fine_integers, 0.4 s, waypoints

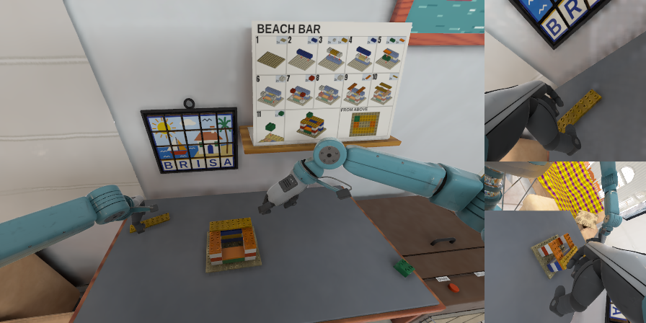R 477 -218 140, 25 -4 -97, -4 100 -5, 26, tips 16 18 106, 17 75 107, 6 43 75. L 626 188 47, 0 0 -100, -99 -12 0, 27, tips 16 -18 106, 16 -76 107, 6 -44 74. Base. Head -16 34. Camera 167 -25 547, 80 -23 -56, -28 -96 0
47657,-21809,13988,-702,28897,-716,2576,1601,1829,10635,1665,7468,10715,599,4342,7455,62570,18847,4707,23459,-20837,32,2723,1618,-1773,10626,1631,-7617,10720,632,-4374,7403,0,0,0,-2797,5919

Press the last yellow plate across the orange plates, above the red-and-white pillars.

46277,-26615,14988,7172,28859,177,2610,1611,1845,10637,1667,7510,10758,573,4353,7466,64382,17911,2507,23988,-20316,99,2757,1598,-1698,10588,1640,-7543,10761,650,-4383,7365,-17,-52,-3,-2781,5921
